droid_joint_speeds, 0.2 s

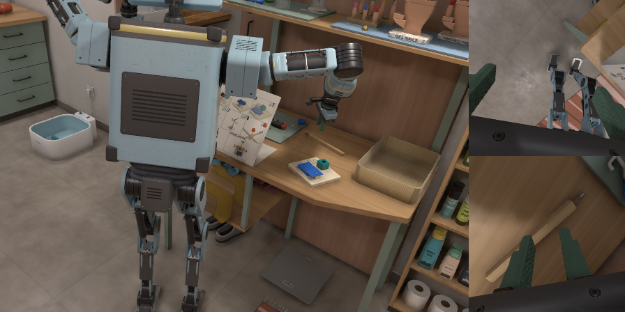R joints 25 106 -49 103 106 -32 67, 341 -590 105, 31 6 -95, 89 33 31, 29. L joints -12 135 39 119 -54 74 -130, 380 261 357, 0 0 -100, 0 -100 0, 110. Torso joints 484. Base. Camera -1281 -305 900, 85 4 -53, 10 -99 8

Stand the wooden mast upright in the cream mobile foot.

[-0.31, -0.07, 0.35, -0.33, -0.15, -0.54, 1.40, 0.74, 0.00, 0.00, 0.00, 0.00, 0.00, 0.00, 0.00, 0.00, 0.000, 0.000, 0.000, 0.00]
